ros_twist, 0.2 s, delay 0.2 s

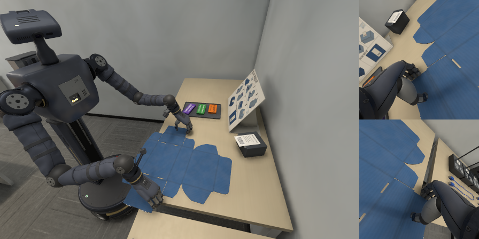R 605 -233 20, -16 -2 -99, 99 -6 -16, 61, tips 15 14 124, 11 97 124, 2 83 125, -12 81 122, -27 83 109. L 599 214 21, -16 1 -99, -99 -1 16, 52, tips 15 -13 124, 21 -81 125, 4 -81 125, -12 -81 122, -28 -83 109. Base. Camera 881 -507 721, -30 73 -62, 94 33 -6

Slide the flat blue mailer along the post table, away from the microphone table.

right_twist: {linear: {x: -0.035, y: 0.055, z: 0.002}, angular: {x: 0.00, y: -0.03, z: 0.19}}
right_gripper: {position: 0.043}
right_thumb: {thumb_x: 0.000, thumb_y: 0.000, thumb_z: 0.000}
right_index: {index_x: 0.004, index_y: -0.017, index_z: -0.003}
right_middle: {middle_x: 0.000, middle_y: 0.000, middle_z: 0.000}
right_ring: {ring_x: 0.000, ring_y: 0.000, ring_z: 0.000}
right_little: {little_x: 0.000, little_y: 0.000, little_z: 0.000}
left_twist: {linear: {x: -0.111, y: 0.058, z: 0.000}, angular: {x: -0.01, y: 0.00, z: 0.19}}
left_gripper: {position: 0.052}
left_thumb: {thumb_x: 0.000, thumb_y: 0.000, thumb_z: 0.000}
left_index: {index_x: 0.000, index_y: 0.000, index_z: 0.000}
left_middle: {middle_x: 0.000, middle_y: 0.000, middle_z: 0.000}
left_ring: {ring_x: 0.000, ring_y: 0.000, ring_z: 0.000}
left_little: {little_x: 0.000, little_y: 0.000, little_z: 0.000}
cmd_vel: {linear: {x: -0.002, y: 0.000}, angular: {z: 0.04}}
